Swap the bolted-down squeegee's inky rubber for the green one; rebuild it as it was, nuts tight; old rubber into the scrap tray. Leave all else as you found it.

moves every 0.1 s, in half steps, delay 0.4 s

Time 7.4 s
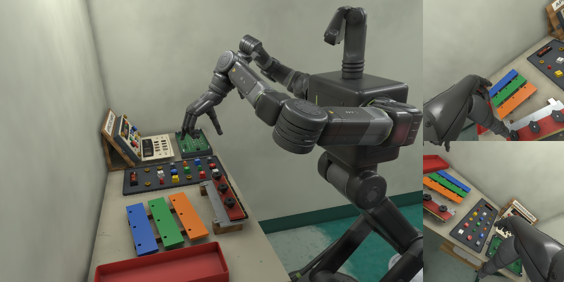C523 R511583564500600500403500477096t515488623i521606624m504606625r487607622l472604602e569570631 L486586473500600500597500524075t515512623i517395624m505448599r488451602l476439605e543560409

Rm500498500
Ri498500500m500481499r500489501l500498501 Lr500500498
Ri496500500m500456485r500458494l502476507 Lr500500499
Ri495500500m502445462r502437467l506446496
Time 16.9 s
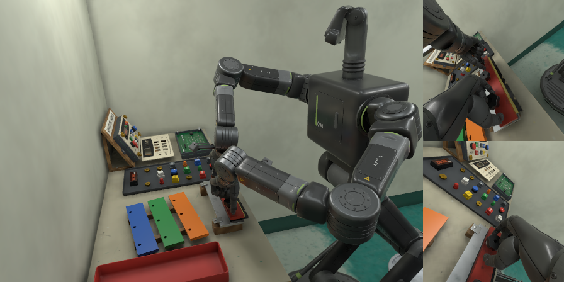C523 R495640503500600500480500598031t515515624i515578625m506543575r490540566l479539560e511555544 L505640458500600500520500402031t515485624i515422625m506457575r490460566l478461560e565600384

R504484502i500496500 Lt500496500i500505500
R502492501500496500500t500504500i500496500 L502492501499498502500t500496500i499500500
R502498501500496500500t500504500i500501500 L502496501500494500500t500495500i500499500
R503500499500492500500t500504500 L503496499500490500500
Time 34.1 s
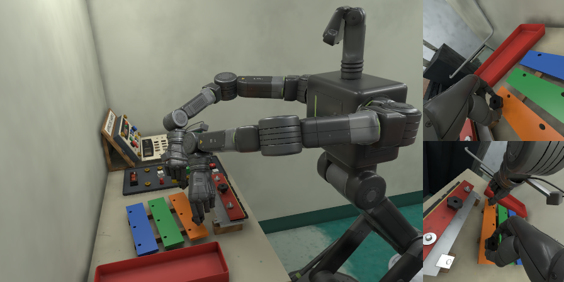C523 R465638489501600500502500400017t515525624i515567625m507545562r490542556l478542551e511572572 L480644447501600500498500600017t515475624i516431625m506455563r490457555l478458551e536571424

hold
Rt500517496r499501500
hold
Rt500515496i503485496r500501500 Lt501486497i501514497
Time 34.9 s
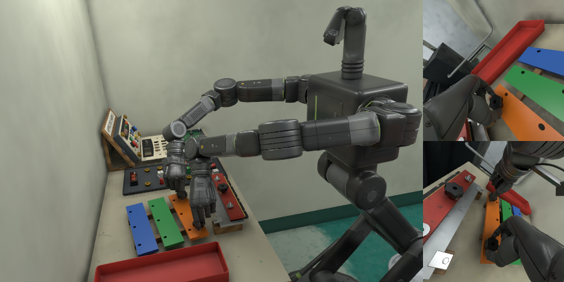C523 R464647489500600500503500400017t514525624i515567625m507545562r490543556l478542551e510578569 L480647447500600500498500600017t515475624i515431625m506455563r490457555l478458551e536574424

Rt501498500i500502500 L503500499500502500500t500502500i500498500
Rt500496500i500505500m500500501 L503498499500502500500t500505500i500496500m500500501
R503496499500502500500t500490500i500510500m500499505r500499502l500499501 L503496499500504500500t500506500i500495500m500501505r500501502l500501501
R503494499500504500500t500492500m500498507r500498506l501498505 L501492498i499496500m500501506r500502506l501502505
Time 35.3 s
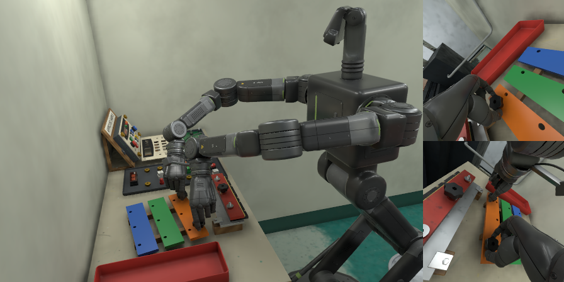C523 R464647489500600500502500400019t515523624i515569626m507545562r490542556l478542551e510578569 L480647447500600500499500600020t515477624i516429626m506455563r490457555l478458551e536574424

R502470501m500498507r500499505l500498504 L501472498m500500506r500502504l500502504
R504442502m499500506l501498506 L503444499m500500506r500501506l501501506
R505416507500506500500m499501504r500500502 L506420505502510501500m500501505r500501505e509446487
R511408519502514501500m500501503r500500502l501500504 L512412512502522501500r500501505l501501504
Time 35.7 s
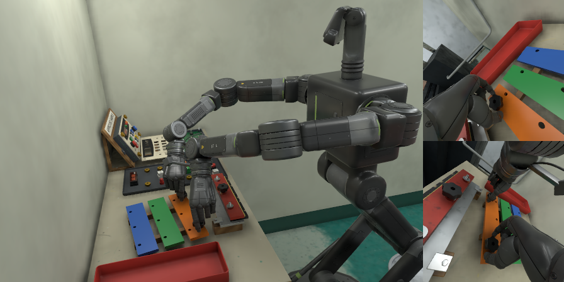C523 R464647489501600500500500400030t515516624i515577626m507544566r490541557l478541551e510578569 L480647447500600500501500600027t515482624i516424626m506455566r490458557l478459551e536574424

R521426553502538501500r500500502l500500502 L522430529500552500500r500500502l500500502
R531458587502562501500m500500501r500500502e547420595 L534460548500582500500m500500501r500500501l500500501
R538482608500576500500r500500502e563414603 L540484563500602500500
R542488608498578499500r500500502 L543494566500606500500
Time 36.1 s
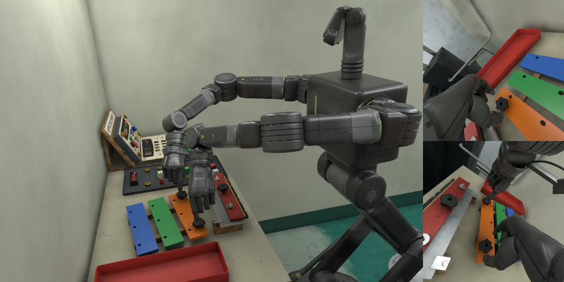C523 R464636490501600500496500400034t515513624i515580626m506543573r490540562l479539558e510573571 L480636448500600500505500600029t515484624i515423626m506456573r490460564l479461558e537568422

R543492602498576499500e566444578 L541500561500600500500e521480461
R540492596498572499500e563484580 L537498556502596501500e522484464
R536494594501572498500e560530586 L537498556503596499500e520490459
R536494603501578498500e563562589 L539498560503602499500e521498457
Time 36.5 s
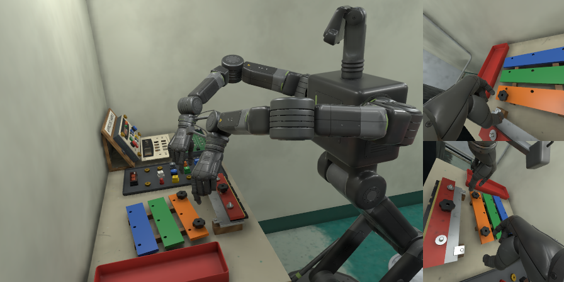C523 R469628507499600501458500409034t515513624i515580626m506543574r490540565l478539559e519558588 L486629458500600500556500583029t515484624i515423626m506457574r490460566l478461560e541558416

R536492607500580500500e564556579 L540502563502606501500e522502460
R531492594502568501500e556544559 L538510559502598501500
R524492568502552501500e540532540 L534522548502582501500
R513496536503528499500e518524518 L521538526503548499500
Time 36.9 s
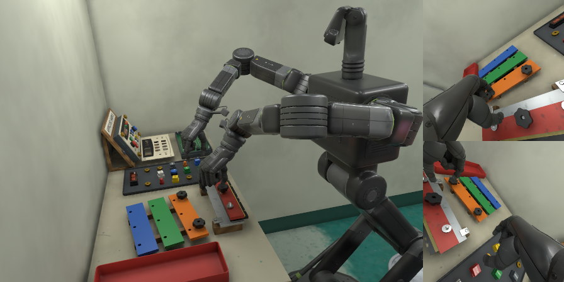C523 R476627526500600499420500440034t515513624i515580626m506543574r490540566l478539559e531554604 L493629469500600500595500531029t515484624i515423626m506457574r490460566l478461560e545555408

Re504510504 L508544506
L499530497500502500500
R501498498501500498500
hold
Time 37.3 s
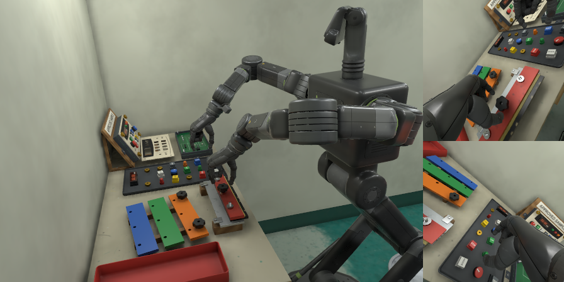C523 R482626543499600499403499477034t515513624i515580626m506543574r490540566l478539559e542563617 L500632480500600500596500471029t515484624i515423626m506457574r490460566l478461560e548556402

hold
hold
hold
Lt500496500i500505500
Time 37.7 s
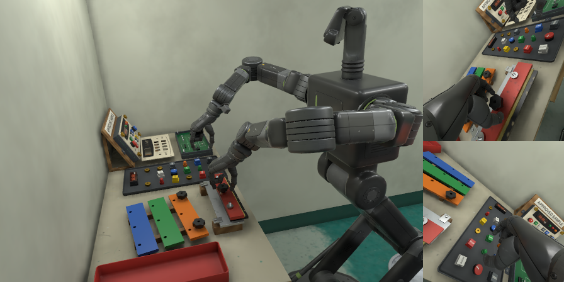C523 R482626543500600500402500479034t515513624i515580626m506543574r490540566l478539559e543564618 L500637481500600500595500467029t515484624i515423626m506457574r490460566l478461560e547560402

L503498499500498500500t500495500i500506500
L503498499500496500500i500506500
L503498499502496501500t500496500i500506500
L503498499502496501500t500496500i500506500
L503498499500496500500t500496500i500501500
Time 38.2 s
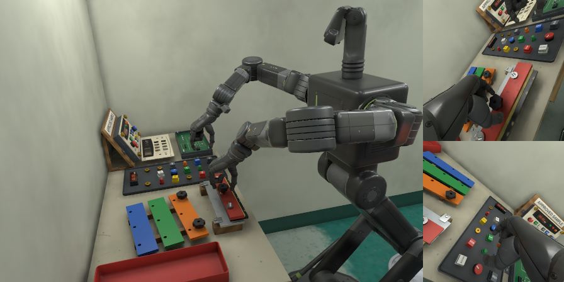C523 R482626544500600500402500479034t515513624i515580626m506543574r490540566l478539559e543564618 L500637481500600500595500468027t515483624i515424626m506457574r490460566l478461560e547560402

L503498499500494500500t499496500
L504498497500492500500t499496500
L503498499500484500500t501485496i502519495m500500499r500500499l501500499
L501498498500470500500t503470489i505535486m500500497r500500497l501500497
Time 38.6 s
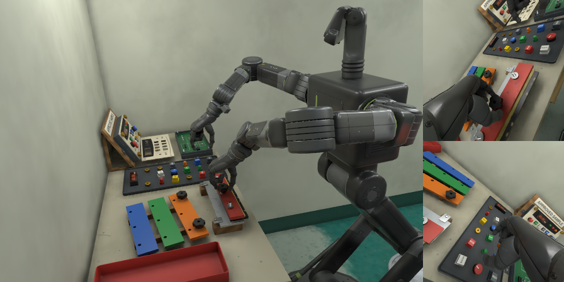C523 R482626544500600500402500479034t515513624i515580626m506543574r490540566l478539559e543564618 L500637481500600500595500470019t516477624i515430626m506457574r490460566l478461560e547560402

L501500498500434500500t505459481i508545477
L503498499500408500500t506459481m500500497r500500497l501500497e466506573
L504498500498428499500t508459480m500500497r500500497l501500498
L504498497497466501500m500500497l500500498
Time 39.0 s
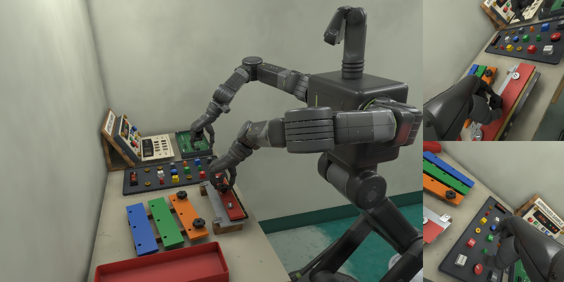C523 R482626544500600500402500479034t515513624i515580626m506543574r490540566l478539559e543564618 L500637481500600500597500476016t515474624i515430626m506456574r490460566l479461559e546561403

L502498496500492500500m500500497r500500497l500500498
hold
Lt508460481m500500497r500499497l500499498
L501498498500486500500t506465485i506538483m500500497l500499498
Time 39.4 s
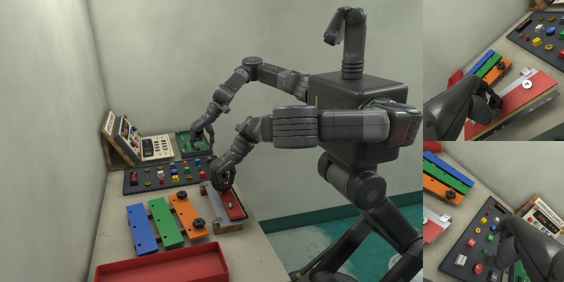C523 R482626544500600500402500479034t515513624i515580626m506543574r490540566l478539559e543565618 L500637481500600500598500522014t513473624i516432625m506456570r490460562l479461556e541562413

L501498498500460500500t505470488i505533486m500500497r500499498
L503498499500440500500t504473490i504530488m500499498r500499499l500499498
L503498499500432500500t504475491i504527490m500499498r500499499e481514555
L502498501500444500500t505476493i500526491r500499499l500499499
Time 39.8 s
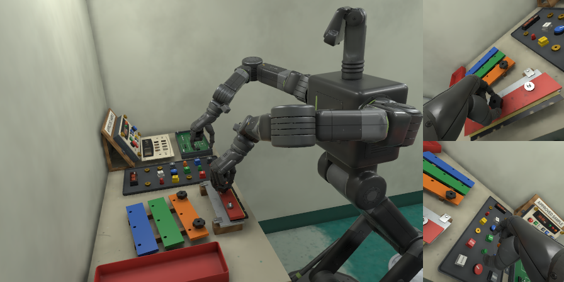C523 R482626543500600500402500479034t515513624i515580626m506543574r490540566l478539559e543565618 L500637481500600500597500526014t515473624i516432625m506456567r490460559l479460553e541562414

L501498503500468500500t509478494r499499499
L503498499t508478493i501523492r499498499
Lt507478494i502522493
Lt505479494i502522493
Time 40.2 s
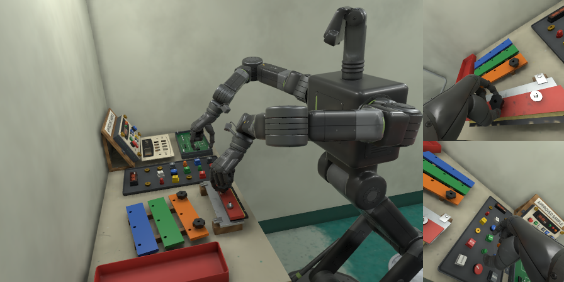C523 R482626543500600500402500479034t515513624i515580626m506543574r490540566l478539559e543565618 L500637480500600500583500556014t512473624i524433626m506455563r490459557l478459551e538564421

Lt502484496i502516496
L502498501500500500500t500495499i501506499
L503498499500498500500t499500500i501500500
Lt499501500i500499500
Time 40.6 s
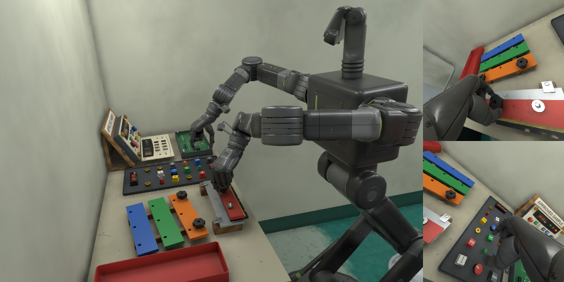C523 R482626543500600500402500479034t515513624i515580626m506543574r490540566l478539559e543564618 L500637481500600500574500567016t518475624i515433625m506455563r490457556l478458551e537565424

L507498499500498500500t499502500i500499500
L531500500t500502500i500499500
L556500503500502500500t500505500i501495500m500500502r500501501l500501501e501494498
L564500514t499507500i501494499m500501506r500502504e498494513
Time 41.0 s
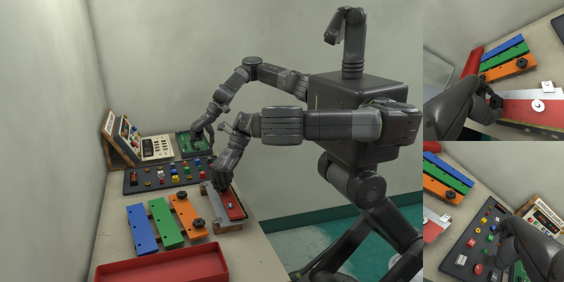C523 R482626544500600500402500479034t515513624i515580626m506543574r490540566l478539559e543564618 L500637481500600500574500567017t518476624i515431626m506455563r489457556l478458551e537565424

L555498529r501503505l501502505
L531498545500502500500t499503500i501503499m500500506r500501507l501501504
L504498551t499501500i501506499m500500506r500501505e490522542
L474498543t499500500i503507500r500500504l500500502e491532531
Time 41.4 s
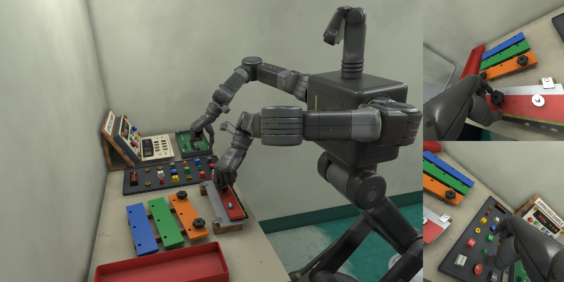C523 R482626544500600500402500479034t515513624i515580626m506543574r490540566l478539559e543564618 L504637481500600500573500568024t517478624i515422626m506455563r490457556l478459551e537565424

L451500522m500500503e496516518
L445502493r500500502l500500502e500498500
L453500468i500495501
L476500450i500493501l501500502
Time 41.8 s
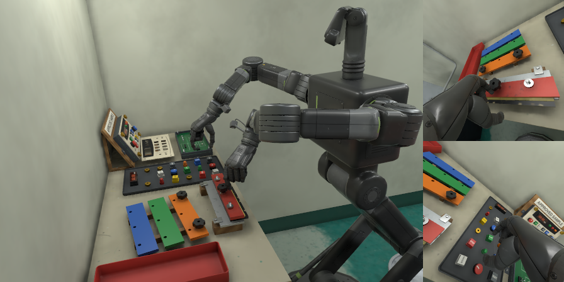C523 R482626543500600500402500479034t515513624i515580626m506543574r490540566l478539559e543565618 L511637488500600500574500567029t516484624i514423625m506456571r490459563l478460555e536566430

L501498445i499492501
L529498450i498491501
L551500465i497496500l500500501
L557498497i498502500
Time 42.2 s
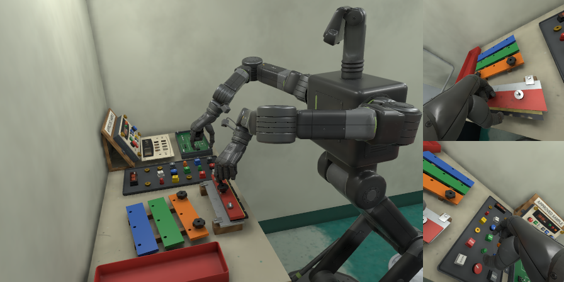C523 R482626544500600500402500479034t515513624i515580626m506543574r490540566l478539559e543564618 L502637490500600500575500567026t515484624i517429625m506456574r490460566l478460558e535567431

L548498524i497505499
L525498544i498506499
L502500550i500508500
L473498540i501507500
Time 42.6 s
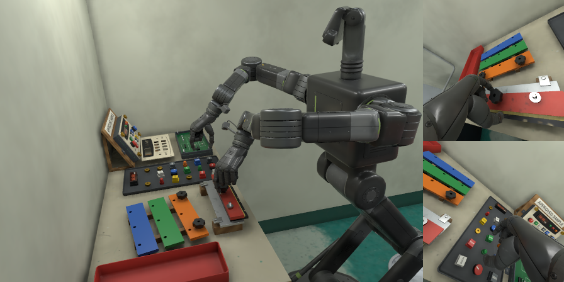C523 R482626543500600500402500479034t515513624i515580626m506543574r490540566l478539559e542564618 L505637482499600500575500567032t515484624i517415626m506456574r490460566l479461559e537566423

L452500521i501502500
L446500491e501490503
L453500468i501495501e504490484
L474500449i500492501
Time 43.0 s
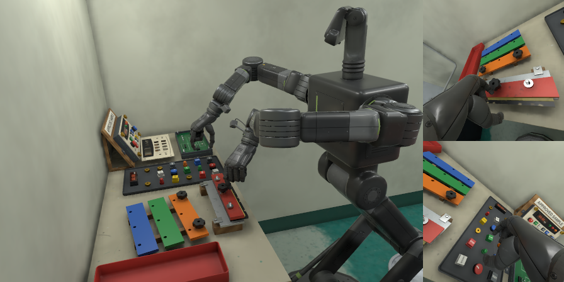C523 R482626543500600500402500479034t515513624i515580626m506543574r490540566l478539559e543565618 L511637488500600500574500567029t515484624i513423625m506456574r490460566l479461559e536568429

L500500442i499489501
L530500448i497488501
L553502461i497492501
L558498495i497501500
